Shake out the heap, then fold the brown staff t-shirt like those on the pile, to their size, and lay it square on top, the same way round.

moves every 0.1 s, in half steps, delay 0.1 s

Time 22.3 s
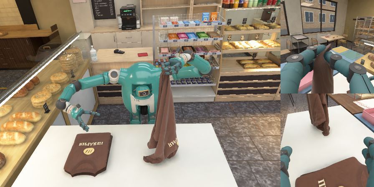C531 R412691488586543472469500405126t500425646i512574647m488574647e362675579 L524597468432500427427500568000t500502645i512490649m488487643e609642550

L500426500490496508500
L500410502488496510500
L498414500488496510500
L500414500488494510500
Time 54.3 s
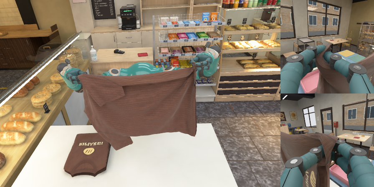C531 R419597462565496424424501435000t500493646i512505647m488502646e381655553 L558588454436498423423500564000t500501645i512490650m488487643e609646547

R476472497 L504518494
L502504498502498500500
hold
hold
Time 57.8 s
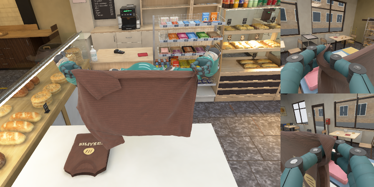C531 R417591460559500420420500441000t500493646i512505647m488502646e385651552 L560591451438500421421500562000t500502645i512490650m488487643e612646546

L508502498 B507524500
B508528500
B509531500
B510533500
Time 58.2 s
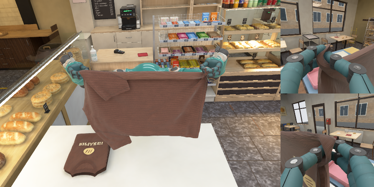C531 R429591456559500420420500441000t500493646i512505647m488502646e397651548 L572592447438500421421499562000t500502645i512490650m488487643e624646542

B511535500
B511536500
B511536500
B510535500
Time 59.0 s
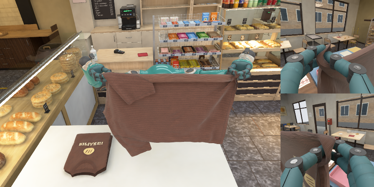C531 R458591445560500420420500440000t500493646i512505647m488502646e425651537 L602592436438500421421499562000t500502645i512490650m488487643e653646532

B506518500
B504513500
B502508500
hold
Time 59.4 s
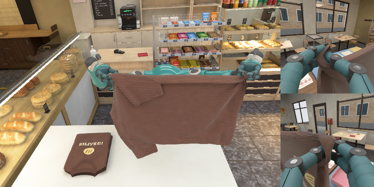C531 R464591443560500420420500440000t500493646i512505647m488502646e431651535 L608592434438500421421499562000t500502645i512490650m488487643e659646530

hold
hold
hold
hold
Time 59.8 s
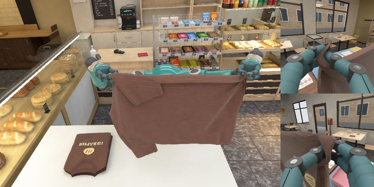C531 R464591443560500420420500440000t500493646i512505647m488502646e431651535 L607591434438500421421499562000t500502645i512490650m488487643e659646530

hold
hold
hold
R500500500 L500500500
hold
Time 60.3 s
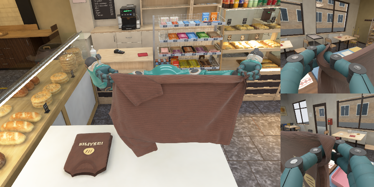C531 R464591443560500420420500440000t500493646i512505647m488502646e431651535 L608592434438500421421499562000t500502645i512490650m488487643e659646530

R500500500
hold
hold
hold
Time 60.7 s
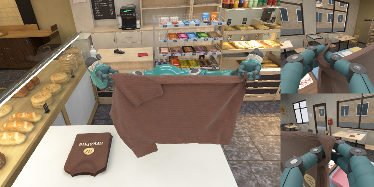C531 R464591443560500420420500440000t500493646i512505647m488502646e431651535 L608592434438500421421499562000t500502645i512490650m488487643e659646530

hold
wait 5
R498502496500502500500 L500502496
R497518472500508500500 L499516472500496500500
R499534446502514500500 L497534446502490498500
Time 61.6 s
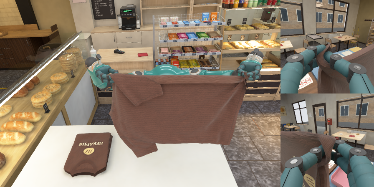C531 R464593441558500418418499442000t500493646i512505647m488502646e432651534 L608593432439500421421499561000t500502645i512490650m488487643e658647529

R497542432502516500500 L493544432502488498500
R497540432502516500500 L495540432500488498500
R497540434502518500500 L495540436500488498500
R497540436500518502500 L495540436502488498500
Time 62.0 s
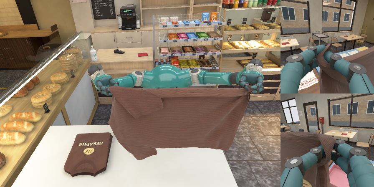C531 R463602426547501412412500453000t500493646i512505647m488502646e436654530 L606602417446502416416500554000t500502645i512490650m488487643e652649523

R497540434500518502500 L495542434502488498500
R497542432502518500500 L495542434502488500500
R497542434502518500500 L495542434500488500500
R497540440502516502500 L495540440500488498500
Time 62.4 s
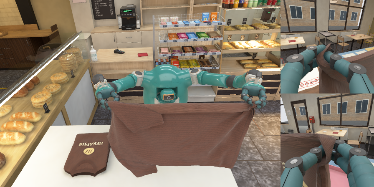C531 R462611411536503407407500464000t500493646i512504647m488502646e443655524 L605611402454503411411500546000t500502645i512490650m488487643e643650516

R498540462504510502500 L498542462504492496500
R499542488504504502500 L501542488506498496500
R498546502506502502500 L502544502506500498500
R498544506508500502500e477520511 L502544508506500498500
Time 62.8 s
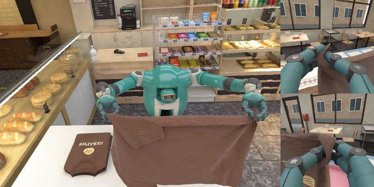C531 R462621406531506405405499469000t500493646i512504647m488502646e444659523 L605620397457507410410500543000t500501645i512490650m488487643e641653514

R501542524508498502500e461522522 L503544524508502496500
R502544546510494502500 L504544546510506494500
R501544560512492503500 L505542560510508494500
R501544562512492503500 L505544562510508494500
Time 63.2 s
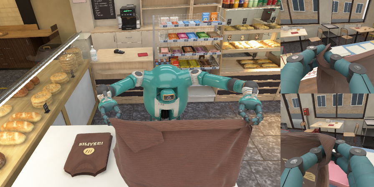C531 R463630414534514407406500465000t500493646i512504647m488502646e434664529 L605630405455514412411500546000t500502645i512490650m488487643e652657520

R501544558510490504500 L505544560510510494500
R501542556510488504500 L505542558508512494500
R501542558510488504500 L505540558508512494500
R503540560508488504500 L505540560508512494500
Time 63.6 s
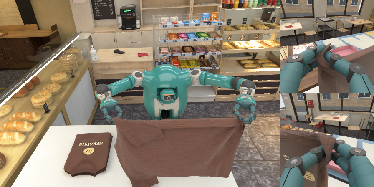C531 R463640426540521411409499459000t500493646i512505647m488502646e425670538 L606640418449521416415500552000t500502645i512490650m488487643e662660529

R503540560508488504500 L503540560508514494500
R501542560510488504500e464510546 L503540560508514492500
R501540558510488504500e468506549 L503540560508514492500
R501540558510486504500e470508547 L503540560508514494500
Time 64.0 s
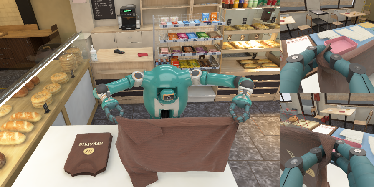C531 R464649438546528416413499451000t500493646i512505647m488502646e418673547 L607649430443529423420501559000t500502645i512490650m488487643e670662538

R503538560508486504500 L505538560508512494500
R503546558510488504500 L505546558510512494500
R503538560508488504500 L503538560508514494500
R501540560508486506500 L503540560508514492500
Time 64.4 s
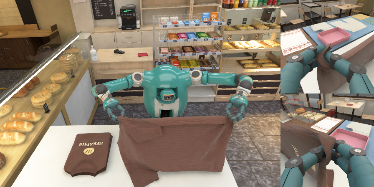C531 R465658451553534422417500444000t500493646i512505647m488502646e412674558 L608658443438535430425500566000t500502645i512490650m488487643e676662547

R501542556510486506500 L503540556508514492500
R504540552510486508500 L503540554510516490500
R504540550510486508500 L504542552510516490500
R502540552510484508500 L504540552508516490500
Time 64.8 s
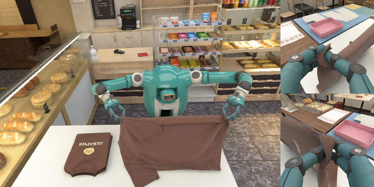C531 R465667462558542430423499436000t500493646i512505648m488502646e409675566 L608667454434543438432501573000t500502645i512490650m488487643e679662555

R501540554510484508500 L504540552508516490500
R502540552510486508500 L502540552509516488500
R504540552510486510500 L502540552509514488500
R504540552510484510500 L504540552508514490500
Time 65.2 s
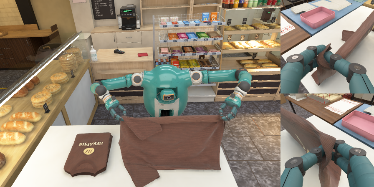C531 R466676473562550439430499428000t500493646i512505648m488502646e406676573 L609676465432551448440501580000t500502645i512490650m488487643e681659562

R504540552510484508500 L504540552508516490500
R504538548510486508500 L504538550508516490500
R501524530 L502522532506510494500
R499508512504496502500
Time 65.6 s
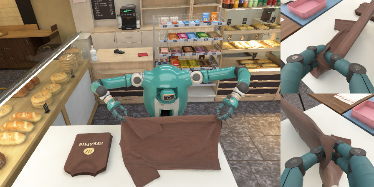C531 R467684482564557447437499422000t500493646i512504648m488502646e405676579 L610683474430557456447500585000t500502645i512490650m488487643e682655568

L500502504
hold
hold
hold
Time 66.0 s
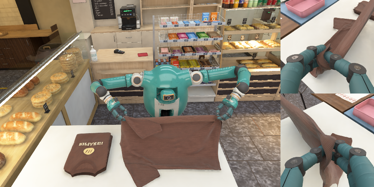C531 R467684482564557448437500422000t500493646i512504648m488502646e405676579 L610684474430557457447500585000t500502645i512490650m488487643e682655568

hold
R500500502
E498507
E492528
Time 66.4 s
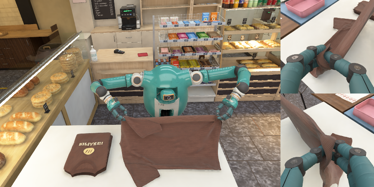C531 R467684482564557449437500422000t500493646i512504648m488502646e405676579 L610684474430557457447500585000t500502645i512490650m488487643e682655568

E484556
E479577
E479578
E485556
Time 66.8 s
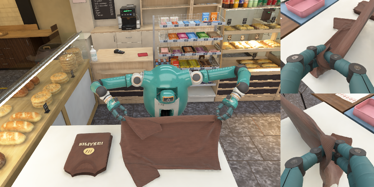C531 R467684482564557449437500422000t500493646i512504648m488502646e405676579 L610684474430557457447500585000t500502645i512490650m488487643e682655568

hold
hold
hold
hold
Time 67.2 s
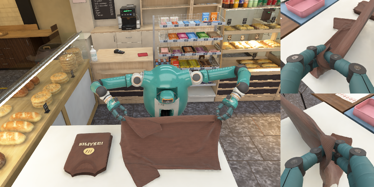C531 R467684482564557449437500422000t500493646i512504648m488502646e405676579 L610684474430557457447500585000t500502645i512490650m488487643e682655568

hold
hold
hold
hold
hold
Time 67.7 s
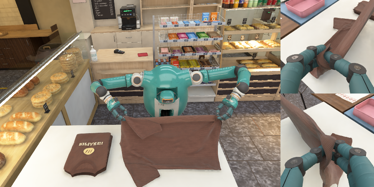C531 R467684482564557449437500422000t500493646i512504648m488502646e405676579 L610684474430557457447500585000t500502645i512490650m488487643e682655568

hold
hold
hold
hold
R500508504500498502500 L501506510510492501500
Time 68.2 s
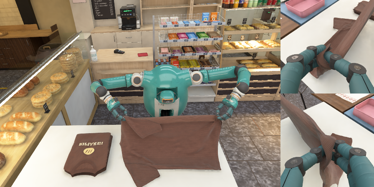C531 R467684482564557449437500422000t500493646i512504648m488502646e405676579 L610684474430557457447500585000t500502645i512490650m488487643e682655568

R500514504502496504500 L501514516520480503500
R500518506504494504500 L499516520524476503500
R500516506502494504500 L499516520524476505500
R500518504502494506500 L501516520524476505500
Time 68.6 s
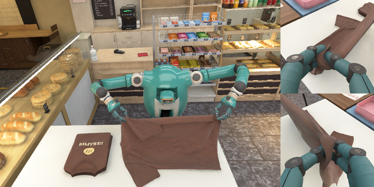C531 R467687483564559452440500420000t500493646i512505648m488502646e406677578 L610687478436562456434485574000t500501645i512490650m488487643e681651571

R500518504504494506500 L501518520522476505500
R500516504504494504500e502496496 L501516520522476505500
R500516504502496504500 L501516518524476505500
R498516504502496506500 L501516518524476505500
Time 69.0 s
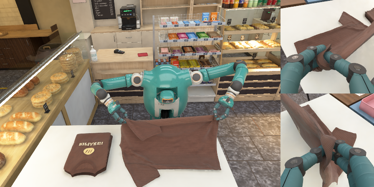C531 R467691484564563455443499418000t500493646i512505648m488502646e406677577 L610691482442568456423471557000t500501645i512490650m488487643e681649573

R500522504504494506500 L499520518524476505500
R500518502502494504500 L501516518522476505500
R500516502502496504500 L501514518522476505500
R498516504502496504500 L501516518524476505500m500509496
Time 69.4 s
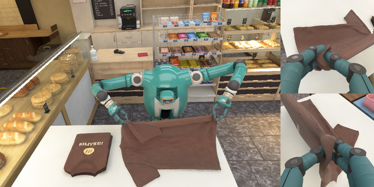C531 R467695485563566459447499415000t500493646i512505648m488502646e406678576 L610695486447574458416460536000t500501645i512490650m488487643e681648574

R500516504502494506500 L501516518524476505500
R500518502504494506500 L501518516524476505500
R500516502504496504500 L501516516522476505500
R500518504502496504500 L501516518522476505500
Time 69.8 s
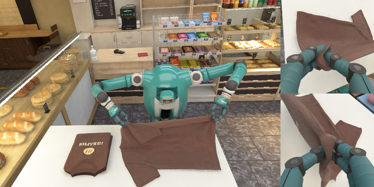C531 R467699486563569464450500413000t500493646i512505648m488502646e406679575 L610699490452579463413453513000t500501645i512490650m488487643e681648573

R500518506502494506500 L501516520522474505500
R500518506502494506500 L501518518520472505500
R500516508502496504500 L501518518518470505500
R501518510502496504500 L501516520518468503500
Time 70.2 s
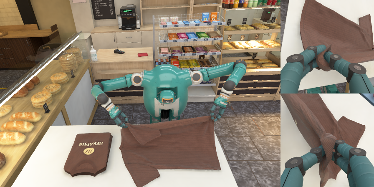C531 R467703487562572467453500412000t500493646i512505648m488502646e407680574 L611703494456583466415450487000t500501645i512490650m488487643e681648574

R499516510502494506500 L501516520516468503500
R501516510502494506500 L501516518516468503500
R500516508502496504500 L501516518516468503500
R501518510502496504500 L501516518516468505500
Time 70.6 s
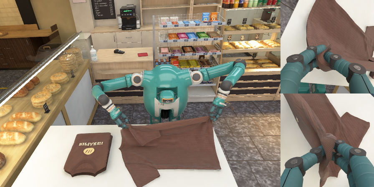C531 R467707489560574470457499410000t500493646i512505648m488502646e407680574 L611706497462586466421451464000t500501645i512490650m488487643e680647575

R501518510502494506500 L501518520516466505500
R501518510502494506500 L501518520516466503500
R501516510502494504500 L501516518516468503500
R501518510502496504500 L501516518516468505500
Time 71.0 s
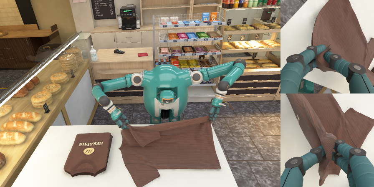C531 R467711491559577474461499408000t500493646i512505648m488502646e407681575 L611710502469590469436456437000t500501645i512490650m488486643e681647574

R501518510502496506500 L501518520518468505500
R501516510502494506500 L501518520518468503500
R500516508502494506500 L501516518516468503500
R501518510502496504500 L501516516516468503500
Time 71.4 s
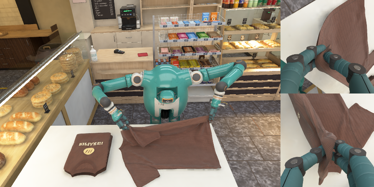C531 R467715494557579478464500407000t500493646i512505648m488502646e407682574 L612714506473593473455464419000t500501645i512490650m488486643e681649573

R501518510502496504500 L503518518516466505500
R501516510500494506500 L503518518516466505500
R500514508500494506500 L501516518516470503500
R500510506 L501510510510482501500
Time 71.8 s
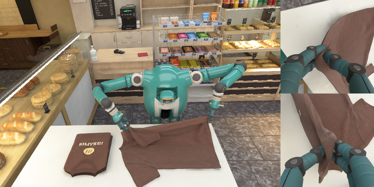C531 R468719496554582481468499405000t500493646i512505648m488502646e407682575 L612718510477595479477474406000t500501644i512490650m488486643e681651572

hold
hold
hold
hold
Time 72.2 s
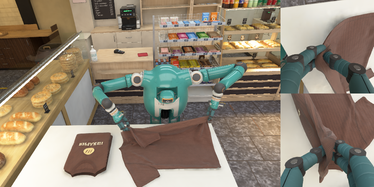C531 R468719496554582481468499405000t500493646i512505648m488502646e407682575 L612719511477595480480475405000t500501644i512490650m488486643e681652571

hold
R500500498
hold
L500500498
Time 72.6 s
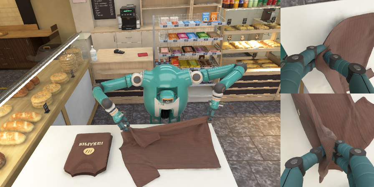C531 R468719496554582481468499405000t500493646i512505648m488502646e407682575 L612719511477595480479475405000t500501644i512490650m488486643e681652571

hold
L500500500
hold
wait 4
R499516516502498502500 L501516512508500504500e498496500
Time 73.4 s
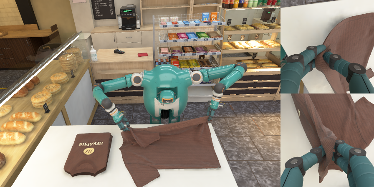C531 R468719496554582481468499405000t500493646i512505648m488502646e407682575 L612719510477595480479475405000t500501644i512490650m488486643e682652571

R500532532502496504500 L503532522518502505500e500502494
R502540538500494506500 L503536526520504505500e504512496
R502536538500494506500 L503534526520502505500e504516492
R502540540502496504500 L505538526520502505500e504520492
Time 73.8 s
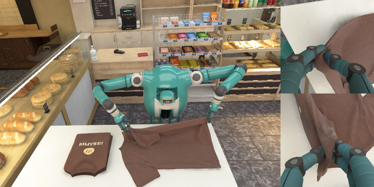C531 R468727503552584484471499404000t500493646i512505648m488502646e405682580 L613726516473596494479488403000t500501644i512490650m488486643e682654570

R502538538502496504500 L505536524520504505500
R502540538502496504500 L503538526522502507500
R502540538500494506500 L503538526520502507500
R502538538500494506500 L503538526520502505500
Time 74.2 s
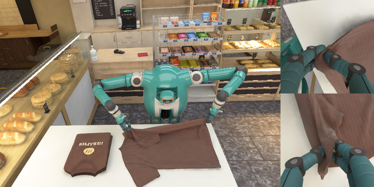C531 R469736512550586486475499403000t500493646i512505648m488502646e405681586 L614734522469595509477502403000t500501644i512490650m488486643e683659568

R502534536502496504500 L503534524518504505500
R501522522502498502500 L503520514512502503500
L500506506
R498500500 L500500500
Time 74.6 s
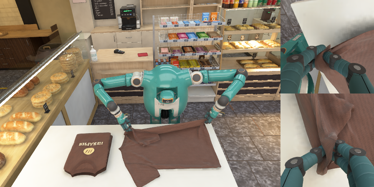C531 R469740517549587488477500403000t500493646i512505648m488502646e404680588 L614739525467593518475510404000t500501644i512490650m488486643e683663566

hold
hold
R500500500
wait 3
E500501
E500515
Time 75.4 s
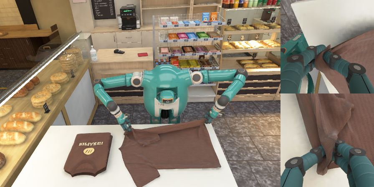C531 R469740517549587488477500403000t500493646i512505648m488502646e404680588 L614739525467593518475510404000t500501644i512490650m488486643e683663566

E500543
E500575
E500599
E500605
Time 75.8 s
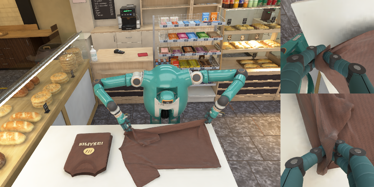C531 R469740517549587488477500403000t500493646i512505648m488502646e404680588 L614739525467593518475510404000t500501644i512490650m488486643e683663566

E500589
E500557
hold
hold
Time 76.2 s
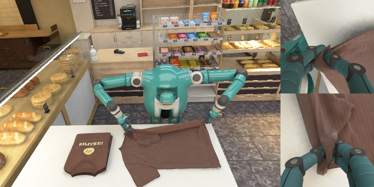C531 R469740517549587488477500403000t500493646i512505648m488502646e404680588 L614739525467593518475510404000t500501644i512490650m488486643e683663566

hold
hold
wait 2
R501510512500496502500 L500512508
R501520526500494504500 L501522516
